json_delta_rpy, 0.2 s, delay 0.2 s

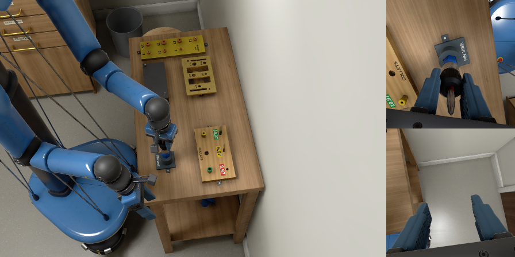R 477 -313 174, 46 -12 -88, 23 -94 24, 60. L 473 -71 133, 0 0 -100, -98 20 0, 31. Base. Camera 693 -716 1398, -9 49 -87, 99 14 -2

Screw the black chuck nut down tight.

{"left": {"rotation": {"roll": 0.1, "pitch": 0.1, "yaw": -25.3}, "grip": 0.00}}
